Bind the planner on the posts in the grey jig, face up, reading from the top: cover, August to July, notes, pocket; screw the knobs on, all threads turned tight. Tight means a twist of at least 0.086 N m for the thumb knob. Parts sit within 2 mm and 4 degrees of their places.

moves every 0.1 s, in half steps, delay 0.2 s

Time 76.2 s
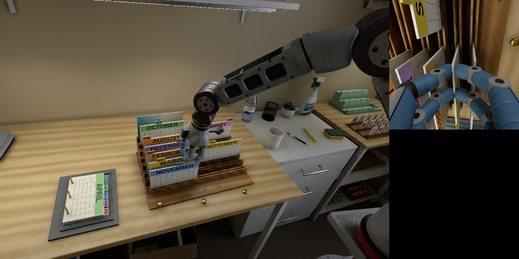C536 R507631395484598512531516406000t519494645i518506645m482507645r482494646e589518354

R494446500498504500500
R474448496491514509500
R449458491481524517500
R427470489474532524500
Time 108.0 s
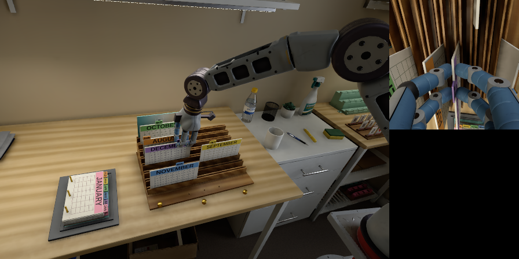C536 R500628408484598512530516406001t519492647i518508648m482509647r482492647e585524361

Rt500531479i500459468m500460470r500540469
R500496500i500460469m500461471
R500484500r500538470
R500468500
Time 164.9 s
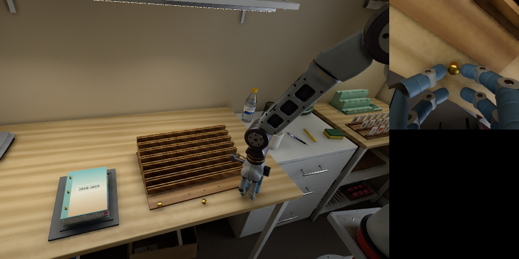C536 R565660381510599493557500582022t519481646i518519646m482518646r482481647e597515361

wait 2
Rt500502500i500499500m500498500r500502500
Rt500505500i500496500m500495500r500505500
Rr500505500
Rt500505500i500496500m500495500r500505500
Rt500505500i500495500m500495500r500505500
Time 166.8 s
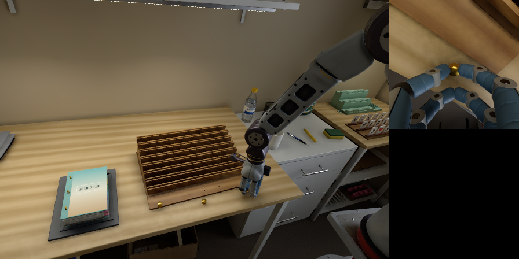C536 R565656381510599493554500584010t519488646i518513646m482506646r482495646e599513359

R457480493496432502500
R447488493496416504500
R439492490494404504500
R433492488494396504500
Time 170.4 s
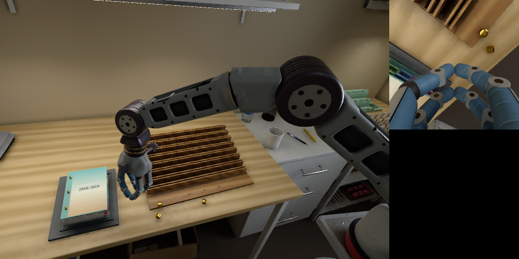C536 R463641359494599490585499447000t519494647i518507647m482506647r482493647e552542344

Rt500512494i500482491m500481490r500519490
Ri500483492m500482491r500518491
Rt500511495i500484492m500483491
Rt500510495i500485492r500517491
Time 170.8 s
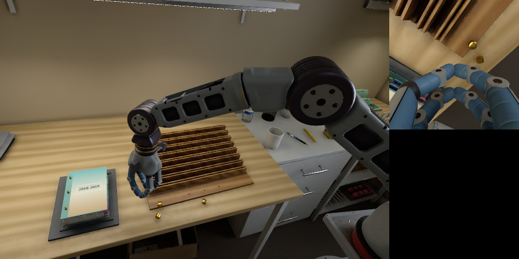C536 R472640362494599490585500447000t519495646i518506646m482505647r482494647e561541346

Rm500484491
Rt500509494r500516491
Ri500486492m500485491
Rt500508494r500515491 B500500500
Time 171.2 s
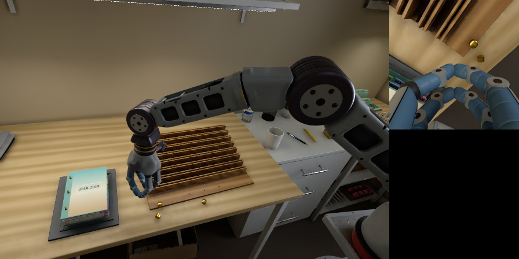C536 R472640362494599490585500447000t519495646i518506646m482505646r482494646e560541346

Ri500487492m500486491
Rt500508495i500488493r500514492
Rm500487492
Rt500507496i500489494r500513493
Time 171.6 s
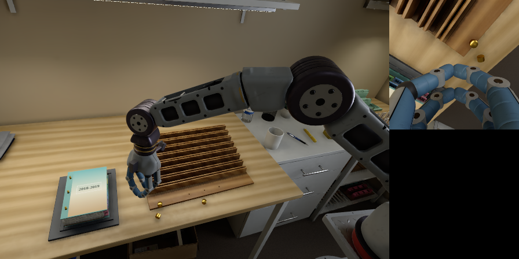C536 R472640362494599490585500447000t519494645i518505645m482506645r482495645e560541346

R500500500500502500500i500490494m500488493r500512493
R502502502500516500500t500501498i500496497m500495496r500505496
R506506504500534498500t500489501i500510501m500510500r500490500
R510510505502560498500t500480502i500521503m500521502r500478502
R513514507504582498500t500482502m500521503r500478503
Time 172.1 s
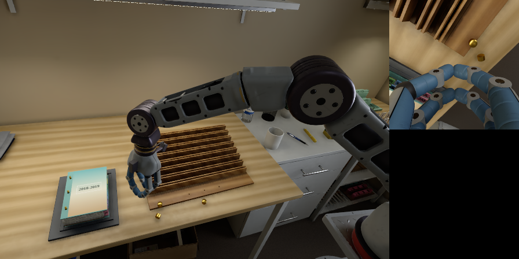C536 R472640362493599490578499437000t519491644i518507644m482507644r482493644e560541346

R515516507502594498500t500490501i500513502m500513502r500486502
R516518507502600498500t500498500i500504500m500504500r500496500
R518516507502604500500t500501500r500501500
R518516507502604500500t500502500i500499500m500498500
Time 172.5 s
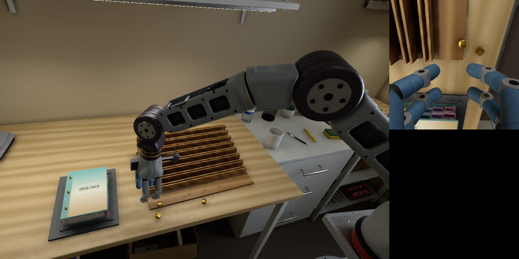C536 R475644364490600497521500402036t519474646i518525647m482526647r482473647e562538345

R519518509502602500500i500498500r500502500
R518518507502602500500t500502500m500498500r500502500
R518516507502598502500
R518514507504590502500m500499500
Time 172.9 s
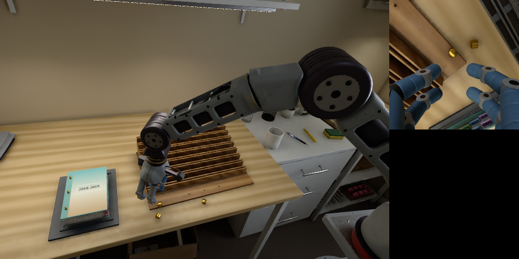C536 R479648366491599505446500416032t519476646i518524647m482525647r482475647e563536344

R516512505502570502500i500499500m500499500r500501500
R510508503502548502500m500499500r500501500
R504504504500524500500m500499500
R502502500500508500500t500501501i500499500m500498500r500501500
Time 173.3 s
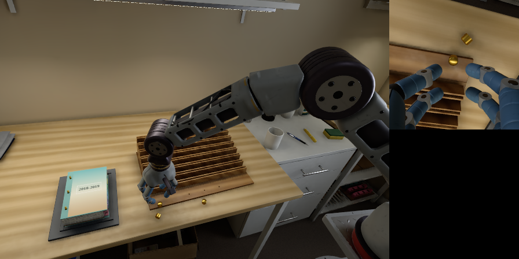C536 R483650368494599511411500455030t519477646i518523647m482524646r482477647e563536343

Rm500499500r500501500
hold
hold
R500510500500508500500
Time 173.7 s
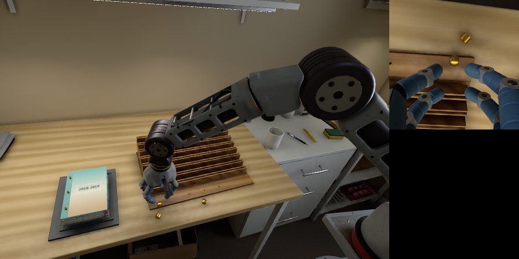C536 R483651368494599511409500458028t519478647i518522647m482522646r482478647e563536343

R500520500500516500500t500502500i500498500m500499500r500501500
R500524500500518498500t500503499i500497499r500502499
R500524502500514498500t500506498i500492498m500493498r500508498
R500524500500508500500t500501500i500499500m500498500r500502500
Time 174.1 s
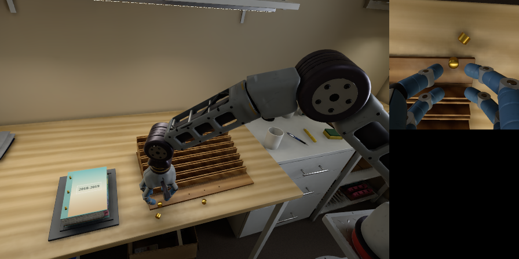C536 R483655368496599511405500468024t519480647i518520646m482521646r482479646e561538343

R500522500t500502499i500497499m500497499r500502499
R500514500t500498501i500503501m500501501r500498501
hold
hold
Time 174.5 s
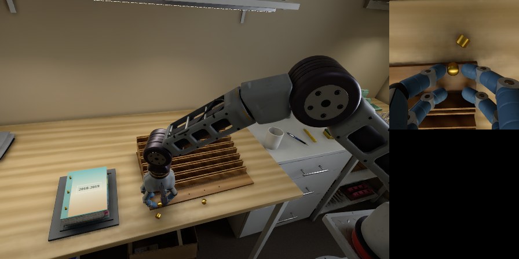C536 R483658368496599511405500470019t519482646i518517645m482518646r482482646e560541343

hold
R500504500i500503501
Rt499499500
R500506500
Ri500504501
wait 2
R500502502i500505502
Rt500500501i500502501m500499500r500501500
R498500502t500504500i500497501m500495500r500505500
Rt500505500
R500502500t500506500i500496500m500495500r500505500
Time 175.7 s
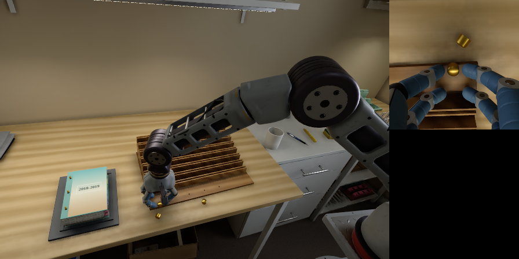C536 R483658368496599511405500470022t518481647i518519646m482519646r482481646e560541343

Rt500505500i500495500m500495500r500505500
Rt500505500i500495500m500495500r500505500
Rt501500500i500499500m500495500r500505500
Rt500499499m500495500r500505500
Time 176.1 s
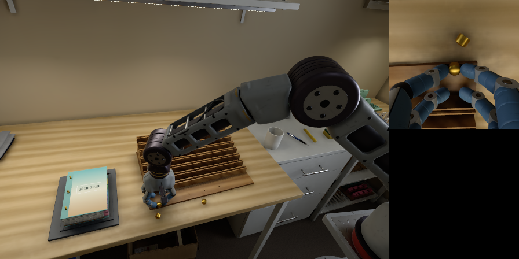C536 R483658368496599511405500470014t518487647i518516647m482513647r482487647e560541343

Ri500500499m500495500r500505500
Rm500495500r500505500
Rt500505499i500493498m500496498r500504498
Rt500510497i500487496m500490495r500510495
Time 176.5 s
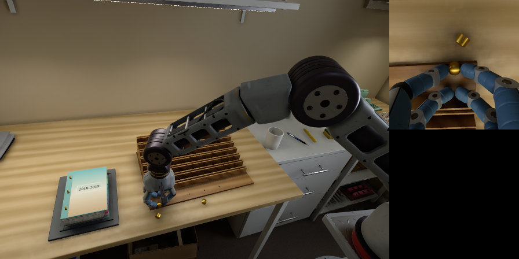C536 R483658368496599511405500470015t518486646i518516646m482507647r482493647e560541343

R500498500t500513495i500482493m500485491r500515491
R500484500m500486492r500514492
R498468500500494500500i500482493m500486493r500514493
R492464499500470500500
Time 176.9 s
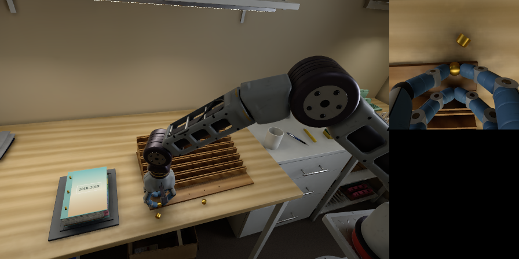C536 R483657368497599511405500470011t518488646i518515646m482505645r482495645e560540343

R488470497498446498500i500483493
R486476495498432498500
R486482495498424498500
R484484495498416500500
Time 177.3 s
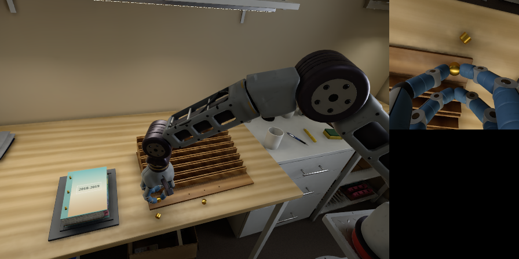C536 R481650367494599509421501439011t518488646i518514646m482505645r482495645e562537343

R484484495498410500500
R484482493498404500500
R481482491498398500500
R483482491498394500500
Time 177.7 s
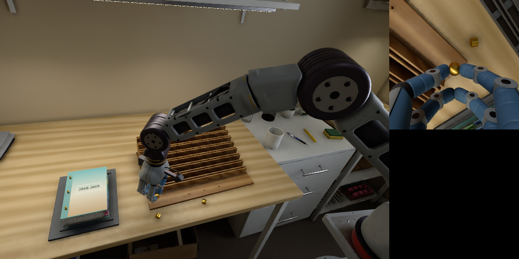C536 R477646366490599503476500403011t518488646i518514646m482505645r482495645e563537344

R483482491498392500500
R483482491498394502500
R485482493496398502500
R490484495498418502500
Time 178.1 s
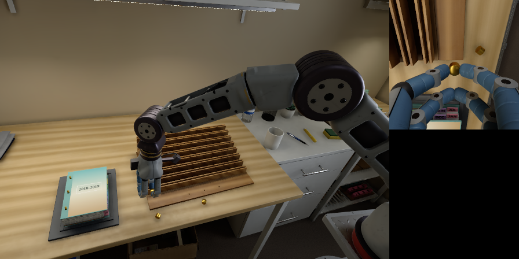C536 R473642363491599494553500415011t518488646i518514646m482505645r482495645e561539346

R494490496498444502500
R496496496498470502500
R498500500500490500500
hold
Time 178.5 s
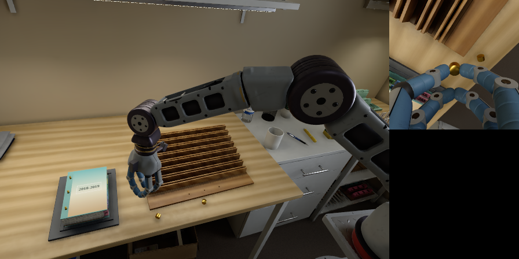C536 R472640362493599489585500447011t518488646i518514646m482505645r482495645e560541346

R500500500500500500500
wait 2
B506501500
B517503500
B531505500
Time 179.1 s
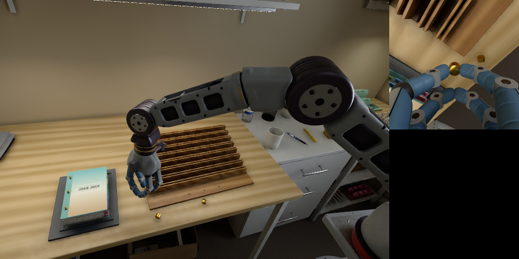C536 R472640362494599489585500447011t518488646i518514646m482505645r482495645e559541346

B543507501
R500500500 B552509501
B558509500
B561510500
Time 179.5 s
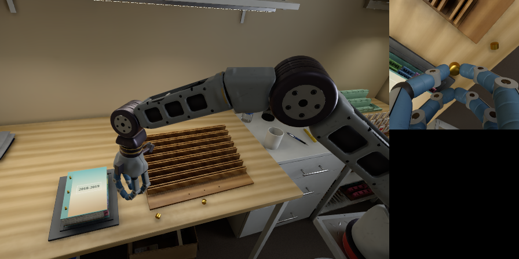C536 R457640357494599489585500447011t518488646i518514646m482505645r482495645e543541341

B561511500
B558509501
B551508500
B542507501
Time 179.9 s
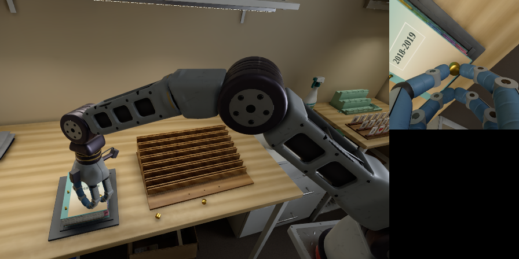C536 R432640349494599489585500447011t518488646i518514646m482505645r482495645e517541333

B531505501
B519503500
hold
hold
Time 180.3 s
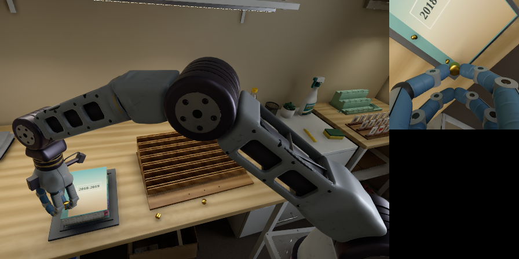C536 R415640344494599490585500448011t518488646i518514646m482505645r482495645e503541328

hold
hold
hold
R501510508
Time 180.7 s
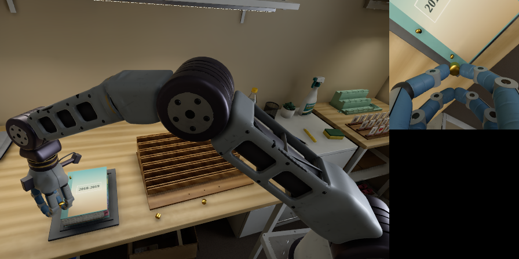C536 R415640344494599489585500447011t518488646i518514646m482505645r482495645e503541328

R501518514
R501518512
R500514504
R500512500
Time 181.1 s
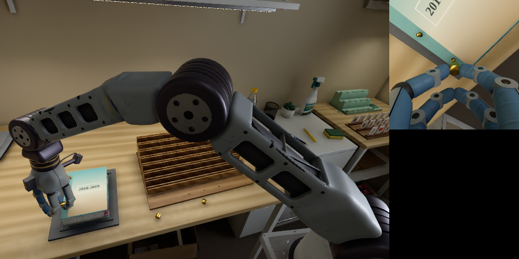C536 R415643346494599489585500447011t518488646i518514646m482505645r482495645e503543329

R500512498
R500510498
R500510500
R500506500
